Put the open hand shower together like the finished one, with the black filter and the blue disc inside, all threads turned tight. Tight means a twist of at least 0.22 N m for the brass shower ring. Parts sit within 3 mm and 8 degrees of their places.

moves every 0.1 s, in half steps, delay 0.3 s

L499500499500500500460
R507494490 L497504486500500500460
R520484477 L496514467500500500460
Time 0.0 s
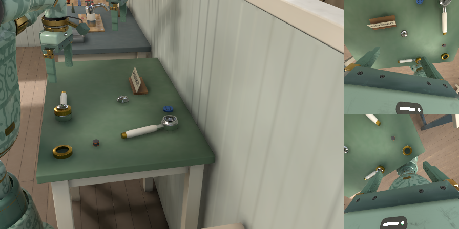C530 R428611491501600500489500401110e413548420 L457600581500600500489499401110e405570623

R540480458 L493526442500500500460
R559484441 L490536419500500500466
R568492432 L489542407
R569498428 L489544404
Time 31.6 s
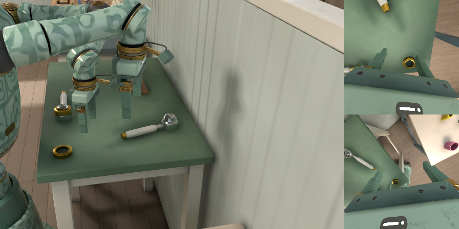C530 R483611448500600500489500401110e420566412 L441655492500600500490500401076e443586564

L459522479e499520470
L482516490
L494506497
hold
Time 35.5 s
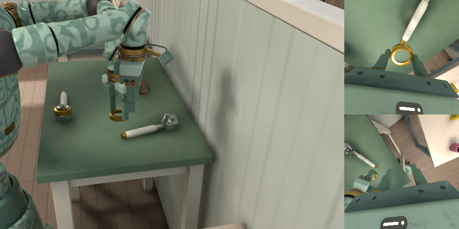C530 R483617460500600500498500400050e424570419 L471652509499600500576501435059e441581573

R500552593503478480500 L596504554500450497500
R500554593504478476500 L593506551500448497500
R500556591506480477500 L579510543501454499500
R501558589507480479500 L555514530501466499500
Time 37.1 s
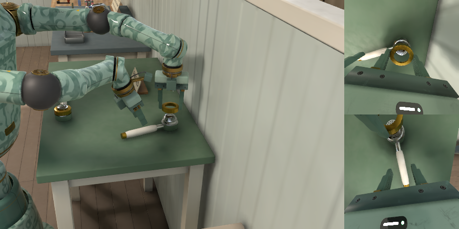C530 R483661516537591521549500413050e430599440 L507656529500600500600500498059e443590562

hold
R497518500
R497538500
R497546500
R499540501
R497536500
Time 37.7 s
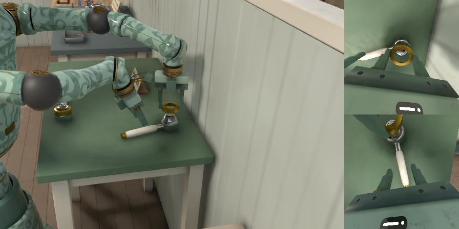C530 R483662516537591521549500413050e430600440 L507656529500600500600500498059e443590562

R497532500
R499520499
hold
hold
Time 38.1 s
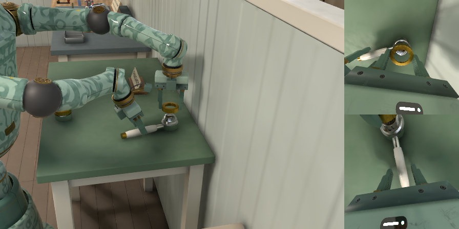C530 R483672516537591521549500413050e429607442 L507656529500600500600500498059e443590562

hold
R500498500500498500468
hold
hold
hold
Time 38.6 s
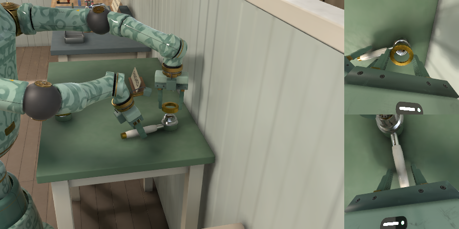C530 R483674516537591521549500413050e429607442 L507656529500600500600500498059e443590562

R492498497 L493498499
R480498494e503490486 L482498496
R473498493500502500490 L473498493
R469498494 L469498491
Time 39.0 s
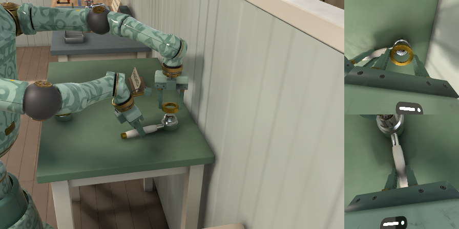C530 R483674516537591521550500414023e429607442 L507656529500600500600500498059e443590562

R475498494500500500500 L475498494
hold
L494498500
hold
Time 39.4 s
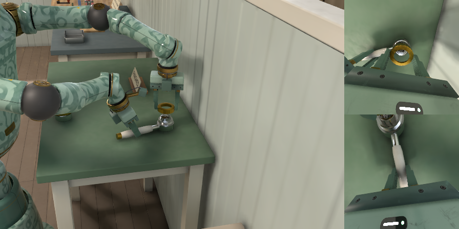C530 R478674515537591521549500413023e429606439 L503656528500600500600500498059e443588567

hold
L500498500
hold
hold
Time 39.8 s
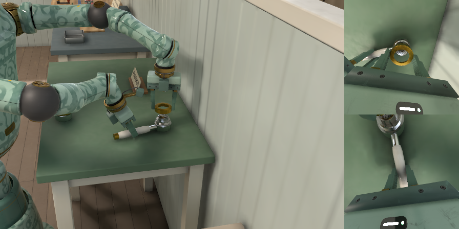C530 R477673515537591521550500413023e429606437 L501656528500600500600500498059e443587568

L499518499
L500538500
L500542500
L500530500
L499520499
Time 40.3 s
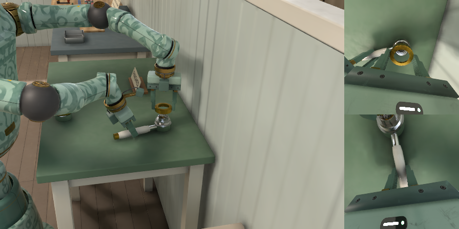C530 R477673515537591521550500413023e429606437 L501657528500600500600500499059e443588568

L499516499
L500514500
L499512501
L497508500
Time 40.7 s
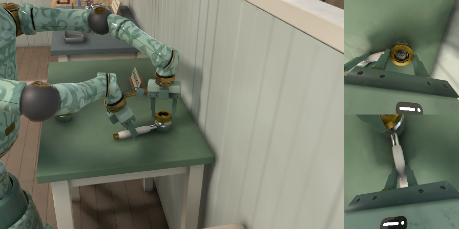C530 R477674515537591521550500413023e429606437 L501665528500600500600500499059e443592567

hold
hold
hold
hold
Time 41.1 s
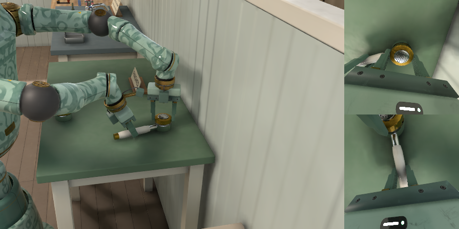C530 R477674515537590521550500413023e429606438 L501667528500600500600500498059e443594566

L497504500500518500500
L497502500500542500500
L497502500500572500500
L497502500500596500500
L497502500500608500500
L497502500500610500500e499512504
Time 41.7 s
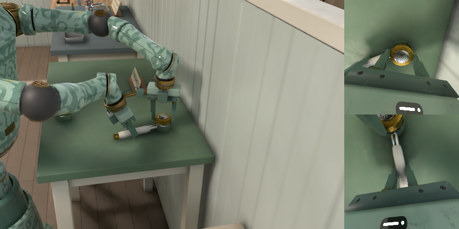C530 R477674515537590521550500413023e429606438 L501667528500600500599500485059e443594567

L499502501500610500500
L499502501500610500500
L499502501500610500500
L499502501500612500500
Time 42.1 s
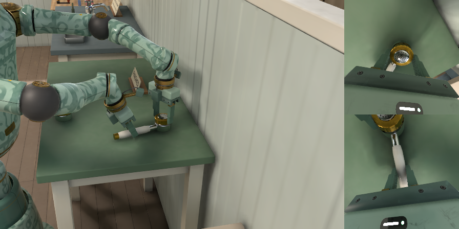C530 R477674515537591521550500413023e429606438 L501667528500600500557500418059e443598568

L499502501500612500500
L499502501500610500500e500510500
L499502501500610500500
L499502501500610500500
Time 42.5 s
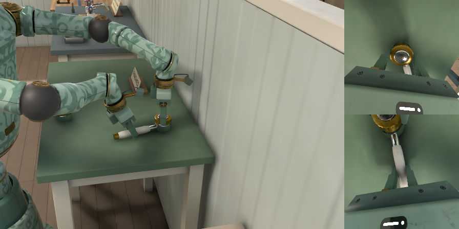C530 R477674515537591521550500413023e429606438 L501667528500600500482500402059e443601569

L500502500501610499500
L500502500501610499500
L500502500501610499500
L500502500501610499500
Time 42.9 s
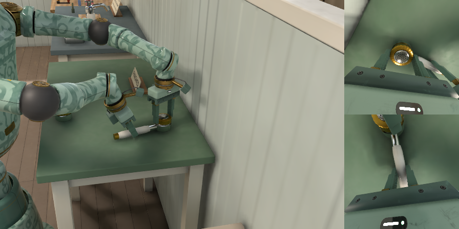C530 R477674515537591521550500413023e429606438 L501667528500600499424500435059e442603569

L500502500501610499500e500506500
L500502500501610499500
L500502500500610500500
L500502500500612500500
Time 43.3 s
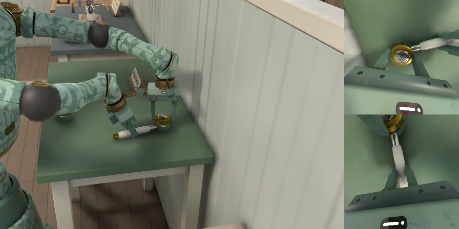C530 R477674515537591521550500413023e429606438 L501667528500600500400500507059e442606568

L500502500500612500500
L499502499501610499500
L499502499501610499500
L499502499500610500500e499506499
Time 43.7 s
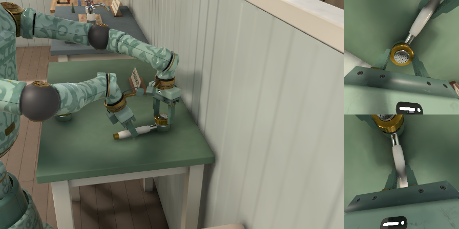C530 R477674515537591521550500413023e429606438 L501667528500600500435500576059e442607568

L499502499500610500500
L499502499500606500500
L499502499500586500500
L499502499500562500500
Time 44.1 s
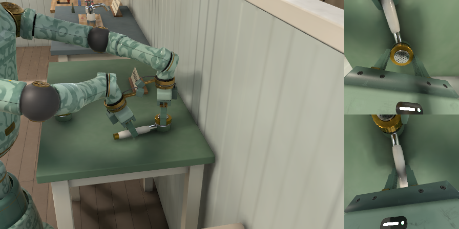C530 R477674515537591521549500413023e429606438 L502667528500600500517500599059e441609568

L499502499500534500500
hold
hold
L500498500
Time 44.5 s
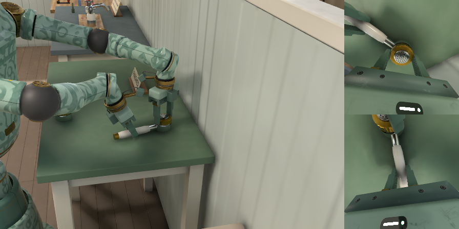C530 R477674515537591521549500413023e429606437 L501667528500600500564500577059e441611567

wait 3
L499500499500500500510
L499500499500500500509
hold
L499498501
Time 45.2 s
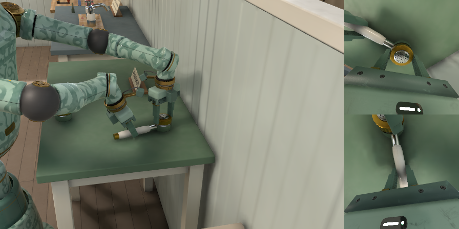C530 R477674515537591521549500413023e429606438 L502667528500600500568500574059e441611567

L499498501500498500500
L499500501500484500500
L497500500500466500500
L497500500500436500500
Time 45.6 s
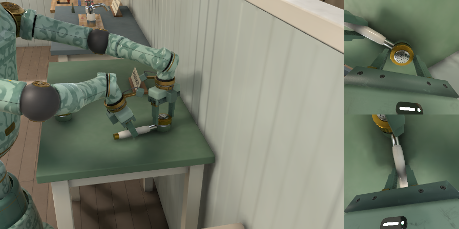C530 R477674515537591521549500413023e429606438 L502667528500600500567500574068e441611567

L500500500500410500500
L500500500500396500500
L500498500500394500500
L499498501500394500500
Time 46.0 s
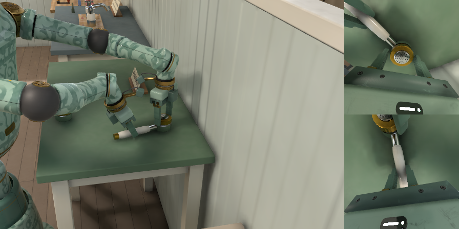C530 R477674515537591521549500413023e429606437 L501667528500600500539500592068e441611567

L499498501500392500500e503486506
L497498500500392500500
L499498501500392500500
L497498500500392500500
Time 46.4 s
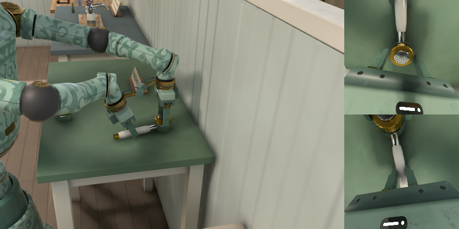C530 R477674515537591521549500413023e429606437 L502668528500600500456500590068e442609568

L499498499500392500500
L499498499500392500500
L499498499500392500500
L499498501500394500500e503484500
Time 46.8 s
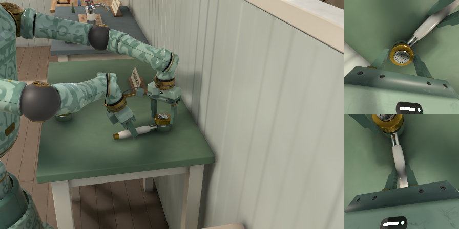C530 R477674515537591521549500413023e429606437 L501667528500600500409500542068e442607569

L499498501500394500500
L499498501500392500500
L499500499500392500500
L499498499499392501500
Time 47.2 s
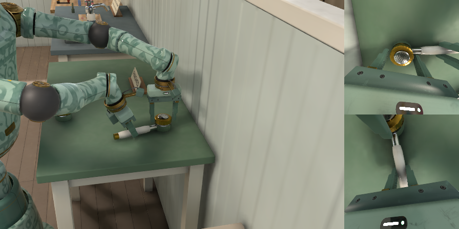C530 R477674515537591521550500413023e429606437 L502667528500600500409500458068e442604569

L497498500499392499500
L497498500500392500500e501484501
L497498500500394500500
L500498500500394500500
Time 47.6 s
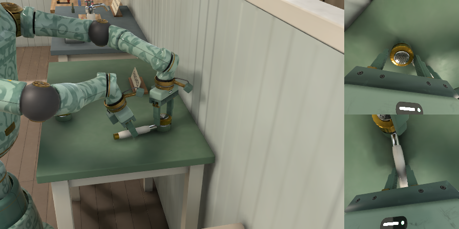C530 R477674515537591521550500413023e429606437 L501667528500600500455500410068e442603568

L500498500499396499500
L500498500500412500500
L499500501500434500500
L497500500500464500500
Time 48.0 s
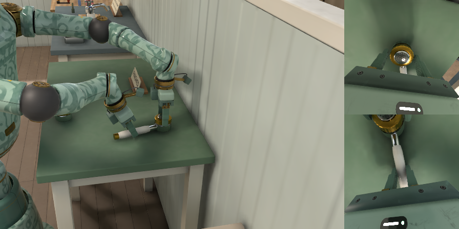C530 R477674515537591521550500413023e429606437 L501667528500600500539500408068e443600568

L497498500499486499500
hold
L500498500500500500485
hold
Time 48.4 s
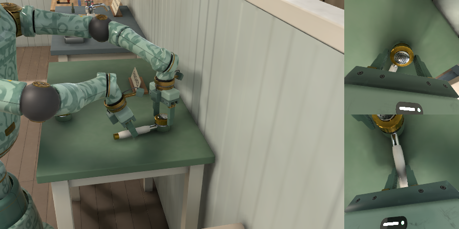C530 R477674515537591521550500413023e429606437 L501668528500600500565500424068e443599568

hold
hold
hold
hold
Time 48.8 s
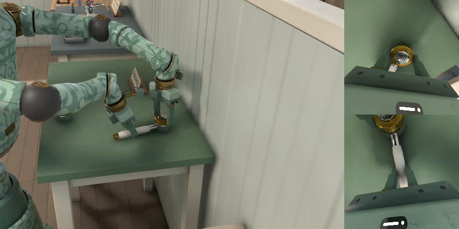C530 R477674515537591521550500413023e429606437 L501667528500600500565500424059e443599568

L499498499500520500490
L499498499500544500500e499500499
L497498500500572500500
L497498500500592500500
L497500500500604500500
L500498500500608500500
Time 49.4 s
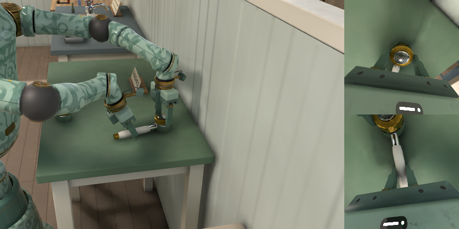C530 R477674515537591521550500413023e429606437 L502667528500600500549500413059e443599568

L500498500500608500500
L499500501500606500500e500506500
L497500500500606500500
L497500500501608499500
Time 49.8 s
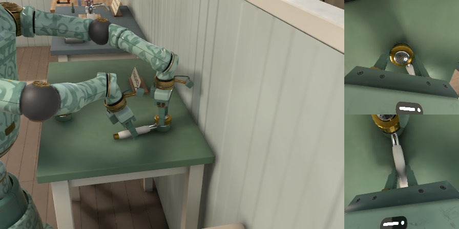C530 R477674515537591521550500413023e429606437 L501667528500600499467499406059e442603568

L499500501501608499500
L499500501500608500500
L500500500501608499500
L500500500501608499500
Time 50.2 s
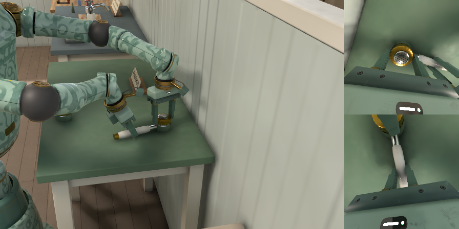C530 R477674515537591521550500413023e429606437 L501667528500600499411500455059e442604569

L500500500501608499500
L500500500501608499500e500504500
L499500501500608500500
L500500500500606500500
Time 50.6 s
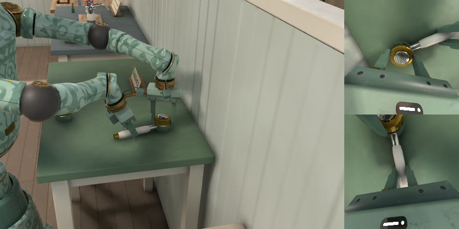C530 R477674515537591521550500413023e429606438 L501668528500600500402500521059e442607568

L500500500500606500500
L500500500499608499500
L500500500499608499500
L499500501500608500500
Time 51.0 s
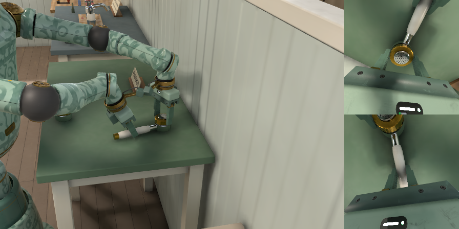C530 R477674515537591521550500413023e429606437 L501668528499600500444500583059e442608568

L500500500500608500500
L500500500499604499500e499502501
L500500500499584499500
L500500500500558500500
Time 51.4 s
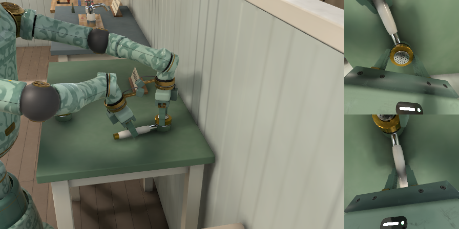C530 R477674515537591521550500413023e429606437 L501668528499600500518500598059e441610567

L499500499500532500500
hold
hold
hold
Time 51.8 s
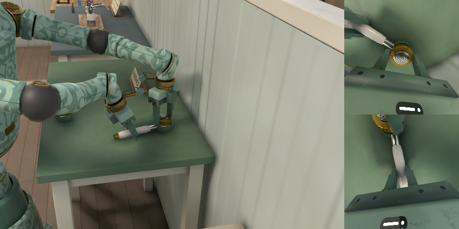C530 R477674515537591521549500413023e429606438 L501668528500600500566500575059e441611567

L499498501500500500510
L499498501500500500509
hold
L499498499
L499498499499488499500
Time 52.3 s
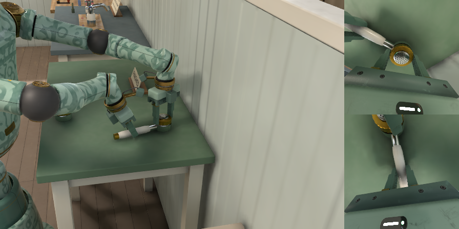C530 R477674515537591521549500413023e429606437 L501668528500600500568500573068e441611567

L499500499500470500500
L499500501500444500500
L499498499500418500500
L499498501500400500500
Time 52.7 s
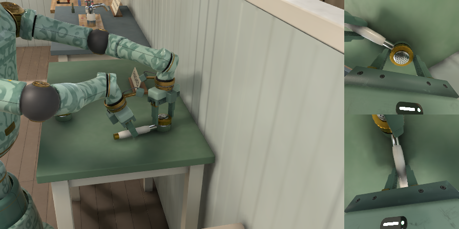C530 R477674515537591521550500413023e429606437 L501668528500600500566500575068e441611567

L500498500500394500500
L500498500500392500500
L499498499500392500500e501486504
L497498500500392500500
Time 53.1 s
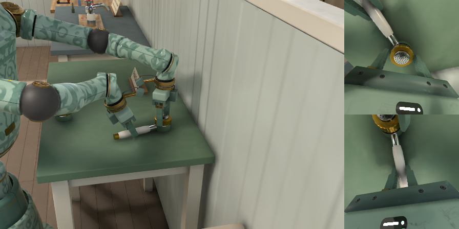C530 R477674515537591521550500413023e429606437 L501668528500600500518500598068e441610567

L499498501500392500500
L499498499500392500500
L500498500500392500500
L499498499500392500500
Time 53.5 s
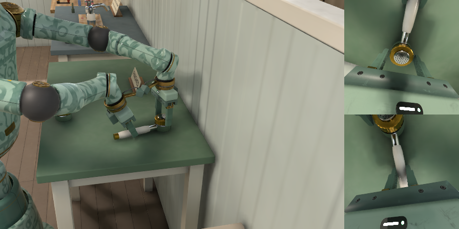C530 R477674515537591521549500413023e429606437 L501668528500600500437500578068e442608568

L497500500500392500500
L497498500500392500500e503484503
L499498501500394500500
L500498500500392500500
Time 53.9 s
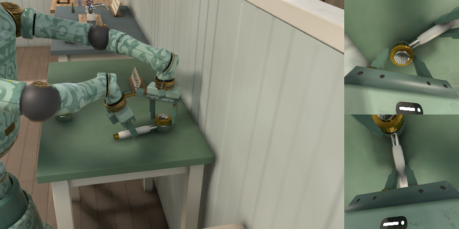C530 R477674515537591521550500413023e429606437 L502668528500600500402500521068e442607568

L500500500500392500500
L499498499500392500500
L497498500499392499500
L497498500499392499500e503484503
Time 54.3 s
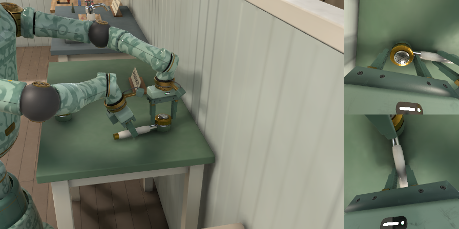C530 R477674515537591521549500413023e429606437 L501668528500600500421500438068e442604568

L499498501500392500500
L500498500500394500500
L499500499499394501500
L500498500500406500500
